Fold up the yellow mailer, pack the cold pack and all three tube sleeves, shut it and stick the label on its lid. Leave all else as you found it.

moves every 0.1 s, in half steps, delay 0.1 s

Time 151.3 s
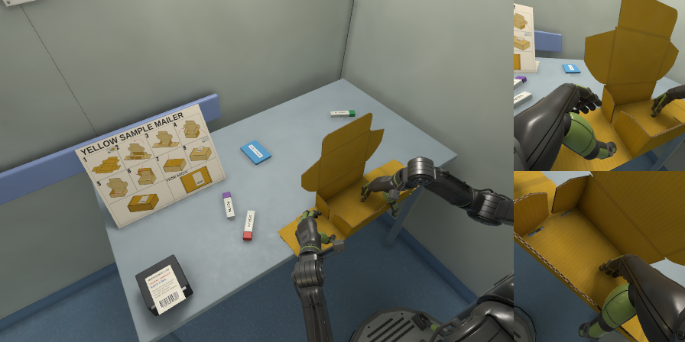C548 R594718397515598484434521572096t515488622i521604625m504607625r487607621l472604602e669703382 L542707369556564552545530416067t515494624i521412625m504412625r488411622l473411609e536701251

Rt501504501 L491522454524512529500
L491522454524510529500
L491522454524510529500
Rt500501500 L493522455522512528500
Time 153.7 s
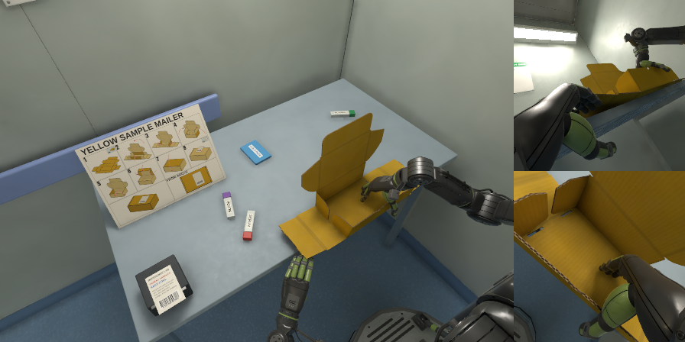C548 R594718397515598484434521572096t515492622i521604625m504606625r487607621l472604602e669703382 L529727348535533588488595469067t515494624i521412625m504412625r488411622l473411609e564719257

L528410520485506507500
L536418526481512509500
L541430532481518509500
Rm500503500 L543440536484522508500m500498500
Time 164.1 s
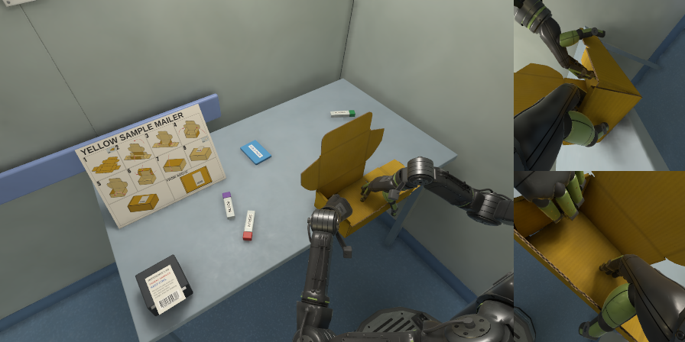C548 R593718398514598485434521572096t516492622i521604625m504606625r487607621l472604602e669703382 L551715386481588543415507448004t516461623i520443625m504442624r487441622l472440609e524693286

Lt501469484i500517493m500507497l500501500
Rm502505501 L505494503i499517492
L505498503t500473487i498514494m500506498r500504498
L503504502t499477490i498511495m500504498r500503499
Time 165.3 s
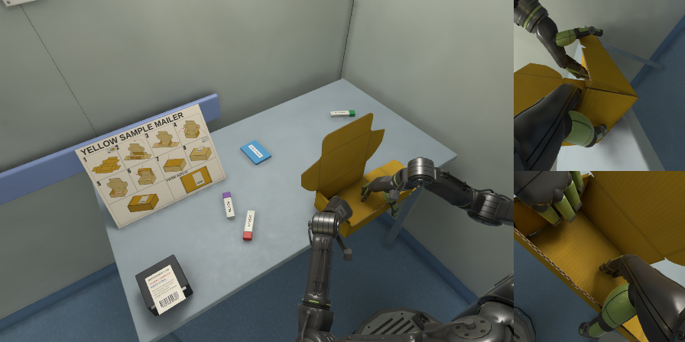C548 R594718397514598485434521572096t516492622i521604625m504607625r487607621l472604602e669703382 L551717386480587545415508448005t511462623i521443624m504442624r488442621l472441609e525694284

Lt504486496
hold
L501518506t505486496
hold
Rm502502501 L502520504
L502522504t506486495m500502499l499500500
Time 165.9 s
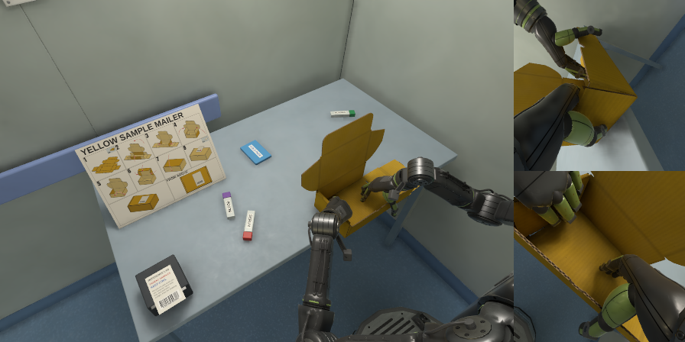C548 R594718398515598485434521572096t516492622i521604625m504607625r487607621l472604602e669703382 L551718386480587545415508448005t512463624i521443625m504442624r488442622l472441609e525695284

L502524504
L502524504
L502526504
L502526504t507486495l500501500
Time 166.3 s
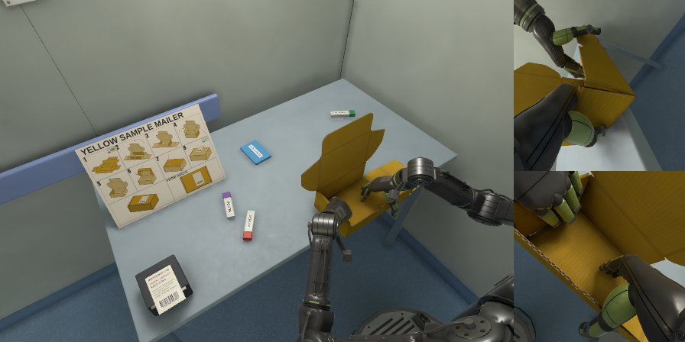C548 R594718398515598485434521572096t516492622i521604625m504607625r487607621l472604602e669703382 L551719386480587545415508448005t512463624i521444625m504442623r488442622l471440609e526695284

L502526501i499504498l502502500
L502528501t504485495i499506498m500501501r500502499
hold
L502530501m500501500
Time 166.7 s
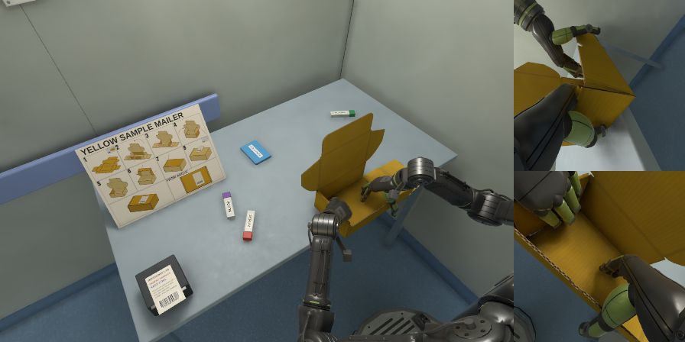C548 R594718398515598485434521572096t516492622i521604625m504607625r487607621l472604602e669703382 L551719386480587545415508447005t512463623i521444625m504442624r488442621l472441609e526695284

Rm502501502
L500530503i500505498
Rt499500500
hold
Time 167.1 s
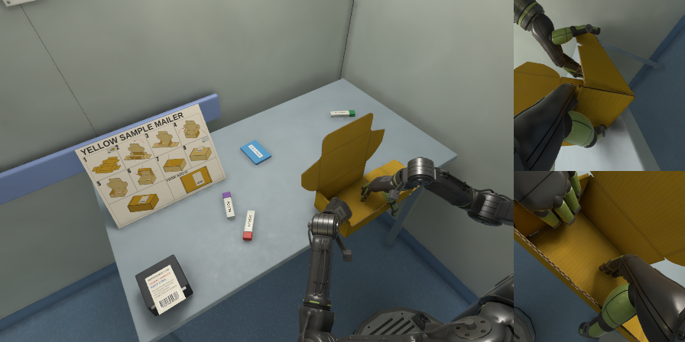C548 R594718398514598485434521572096t516492622i521604625m504607626r487607621l472604602e669703382 L551719386481587544415508447005t511463623i521444624m504442624r488442621l473441609e526695284

hold
hold
L502530501498502499500
hold
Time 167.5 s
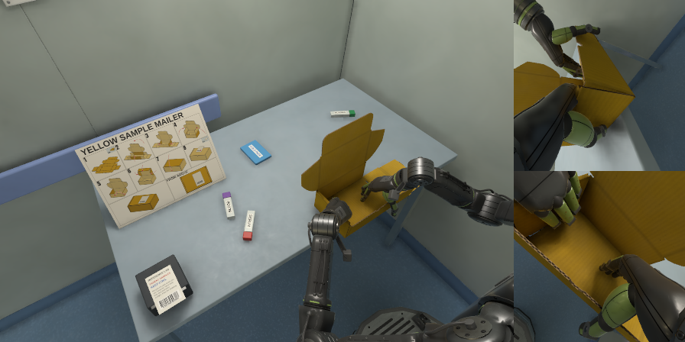C548 R594718398514598485434521572096t515492622i521604625m504606626r487607621l472604602e669703382 L551719386481587545415508447005t511463623i521444624m504442624r488442621l473441609e526695284

Rm502502500 L499502504500500500500t505486495r500501500
L499504504497500500500t505488496i500503499m501500500
L500506503498502499500t504489497
R506532499 L503498500t503490497i500503499m500499500l499501500
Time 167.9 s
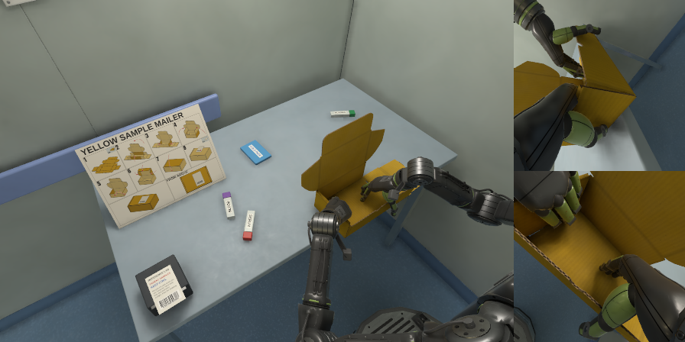C548 R593718398515598485434521572096t515492622i521604625m504606625r487607621l472604602e669703382 L551719386481588544415508447006t513463624i521443625m505442624r488442622l473441609e525695285

L502488501t503491498i500503499
L503486502
Rm501502501 L503488502t501491497i499502499l500502499
Lt500491497l501502499
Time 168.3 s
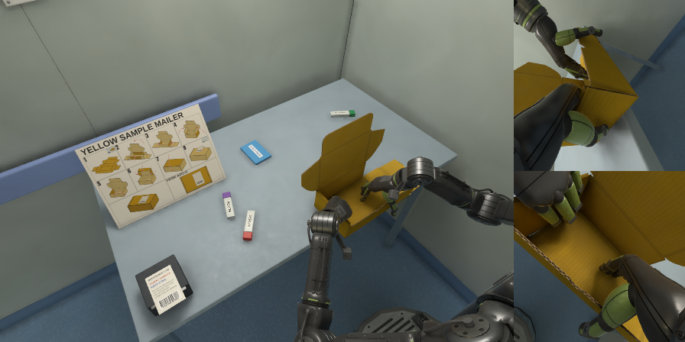C548 R593718398515598485434521572096t515492622i521604625m504606625r487607621l472604602e669703382 L551717386481588543415508448007t514464624i521443625m504441624r488442622l472442609e525694285

Lt499491497
Ll501500500
Lt499492497
Lt498492497
hold
L500498503
hold
Rm502503502 L500498503t500483494i500506498m500502499r500502499
L500496503t502469485i500514494m500506497r501504498
L500494503t505459476i499520490m500509496r501506498l500502499
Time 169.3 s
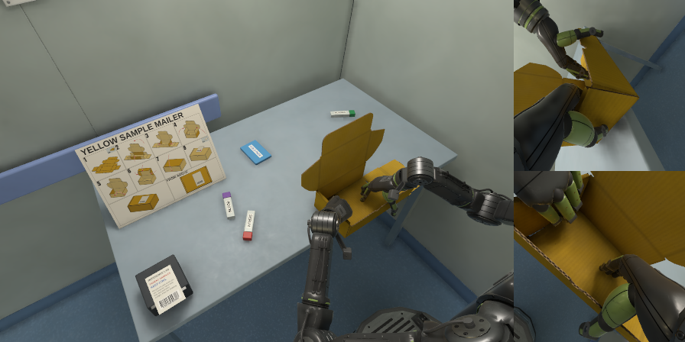C548 R593718398514598485434521572096t515492622i521604625m504606625r487607621l472604602e669703382 L551717386481588544415508448005t513463624i521443624m504442624r487442621l473441609e525694285

L502492504
Li497520490m501509496
Rm501504500
Lt503460476r500506497
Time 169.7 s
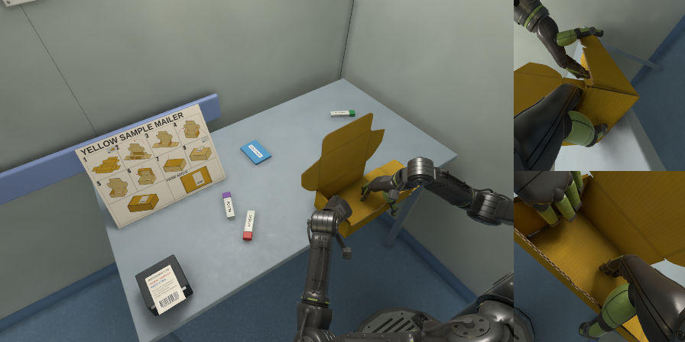C548 R593718398514598485434521572096t515492622i521604625m504606625r487607621l472604602e669703382 L551717386481588543415507448003t514462623i523444624m505443623r488443621l474441609e525694285

Rt500500501
Rm501504500
hold
Rt500504501
Rm501504501
Lt503461478i496519491m500508497
L503498502t501468483i496516493m500505498r501505498l500501500
Rt500501500 L503504502t499473487i496513494m500504498r501504498
L503508502t498476490i497511496m500503499
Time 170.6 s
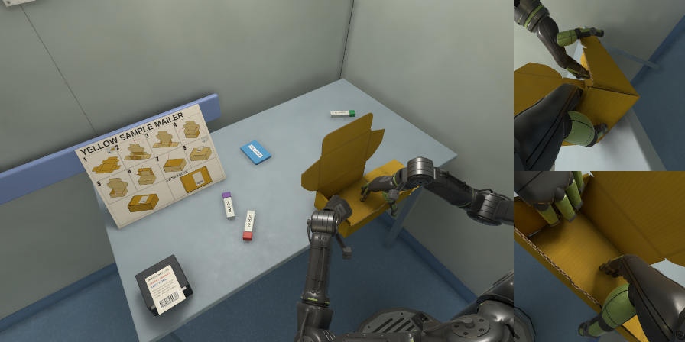C548 R593718398514598485434521572096t516492623i521604625m504606625r487607621l472604602e669703382 L551717386481588544415508448004t513462623i521444624m504443624r488443621l473441609e525694285

L502514504t499479491i500510496m500502499r501503499
Rm502504501 L502518504t499480492i499509497l501501500
L500522503t499481493i499508497r500502499
L500526503t499482493i499507497m500501500
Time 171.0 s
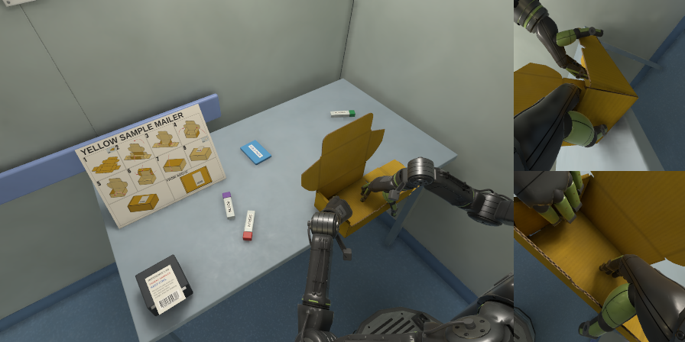C548 R594718398514598485434521572096t516492623i521604625m504607625r487607621l472604602e669703382 L551717386481587545415508448004t511463624i521444624m504443624r488442621l473441609e525694284

L499528504t500483494
L499528504l500501500
L501528506t501484494
hold
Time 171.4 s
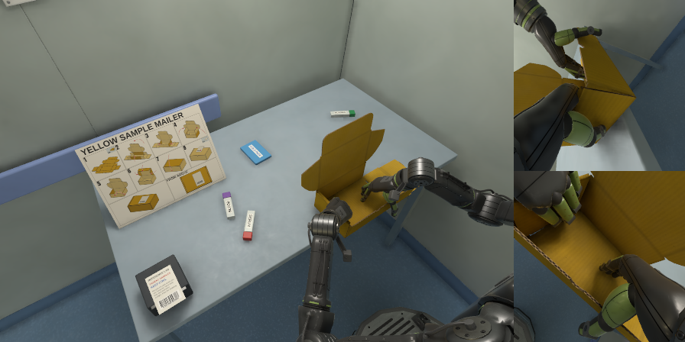C548 R594718398514598485434521572096t516492623i521604625m504607625r487607621l472604602e669703382 L551718386481587545415509448004t509462623i520444624m504442624r488442621l473441610e525695284

Rm502502501 L499526504t507484494i501506498r500501500l500501499
Lt508484495
hold
hold
L500528503
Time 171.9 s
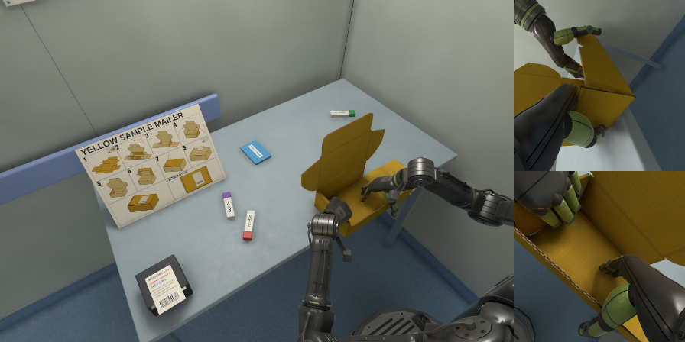C548 R594718398514598485434521572096t516492623i521604625m504607625r487607621l472604602e669703382 L551719386481587545415509448005t510463623i521444624m504442624r488442621l473441609e525695284

Rt499501501 Lt506484495l499500500
L500530503
Rm502502501 L500530503
L500532503
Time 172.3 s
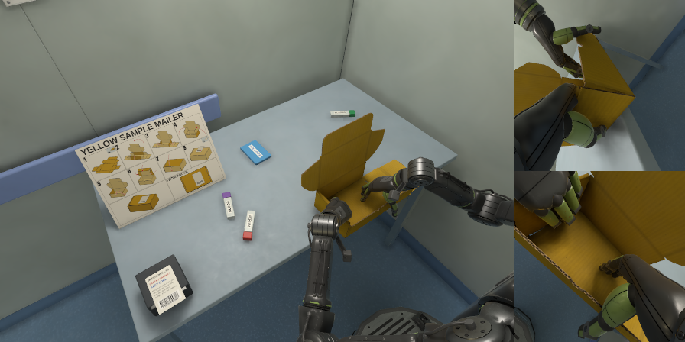C548 R594718398514598485434521572096t515489623i521604625m504607625r487607621l472604602e669703382 L551719386481587545415509447005t510463623i521444624m504442624r488442621l472441609e526695284

Rt499503500m502501501
L500532503
hold
L500532503
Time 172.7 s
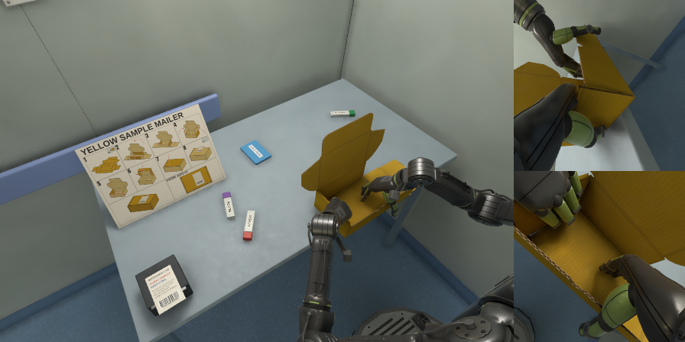C548 R594718398514598485434521572096t515492623i521604625m504607625r487607621l472604602e669703382 L551719386481587545415509447005t510463623i521444624m504443624r488442621l472441609e526695284

hold
L500534503
Rm501501501
hold
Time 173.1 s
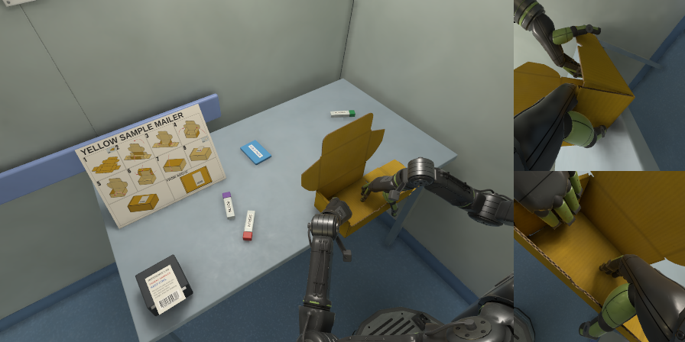C548 R594718398514598485434521572096t515492622i521604625m504607625r487607621l472604602e669703382 L551719386481587545415509447005t510463623i521444624m504443624r488442621l472441609e526695284

Rt500501500m501500501
R503534500
hold
Rm502500501
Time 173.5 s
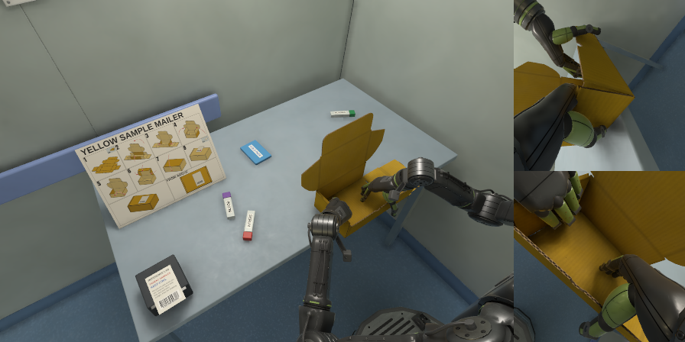C548 R594718398514598485434520572096t515492622i521604625m504607625r487607621l472604602e669703382 L551719386481587545415509447005t510463623i521444624m504443624r488442621l472441609e526695284

hold
hold
hold
Rm502499502
